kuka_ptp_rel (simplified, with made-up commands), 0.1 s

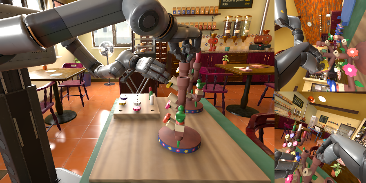R joints 71 17 -33 53 86 -48 -18, 753 97 317, 7 55 -83, 62 63 47, 0, tips 15 41 122, 24 51 125, 6 54 123, -13 41 60. L joints 17 32 -28 105 -3 -25 -11, 680 145 227, 86 16 -48, -39 82 -42, 10, tips 17 -34 124, 25 -60 125, 6 -60 124, -13 -40 67. Torso joints 712. Base. Camera 825 -409 369, -41 86 -31, 91 42 -2

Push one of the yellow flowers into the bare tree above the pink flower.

R: PTP_REL {A1 0.04, A2 0.06, A3 -0.01, A4 0.15, A5 -0.07, A6 -0.04, A7 0.19}
R: SET_thumb({thumb_x 0.5, thumb_y 5.7, thumb_z -2.6})
R: SET_index({index_x -0.5, index_y -3.0, index_z -1.5})
R: SET_middle({middle_x 0.0, middle_y -3.1, middle_z -1.9})
R: SET_ring({ring_x 0.1, ring_y 0.5, ring_z -1.7})
L: PTP_REL {A1 -0.06, A2 0.04, A3 0.00, A4 0.16, A5 -0.01, A6 -0.09, A7 0.01}
L: GRIP(11.2)
L: SET_thumb({thumb_x -0.7, thumb_y 1.7, thumb_z 0.0})
L: SET_index({index_x -0.2, index_y -1.4, index_z 0.1})
L: SET_middle({middle_x 0.0, middle_y -2.6, middle_z -0.8})
